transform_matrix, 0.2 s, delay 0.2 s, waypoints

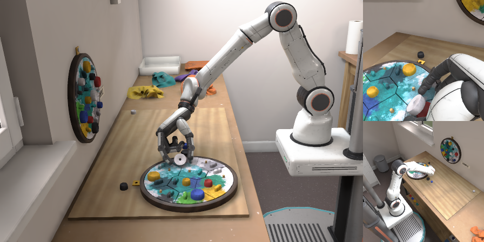R 600 234 56, -24 59 -77, 96 27 -9, 22, tips 32 28 177, 30 102 178, 8 39 116, -14 57 89, -30 56 81. Base. Camera 521 1427 679, 5 -93 -37, -100 -4 -4
matrix: -0.155 0.957 -0.243 0.600 0.757 0.274 0.594 0.234 0.635 -0.092 -0.767 0.056; gripper: 0.022; thumb: 0.032 0.028 0.177; index: 0.030 0.102 0.178; middle: 0.008 0.039 0.116; ring: -0.014 0.057 0.089; little: -0.030 0.056 0.081
base: 0.000 0.000 0.000

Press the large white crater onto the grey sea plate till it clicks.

matrix: -0.145 0.959 -0.244 0.600 0.759 0.267 0.595 0.234 0.635 -0.099 -0.766 0.057; gripper: 0.015; thumb: 0.030 0.034 0.178; index: 0.030 0.099 0.178; middle: 0.008 0.041 0.113; little: -0.029 0.055 0.081
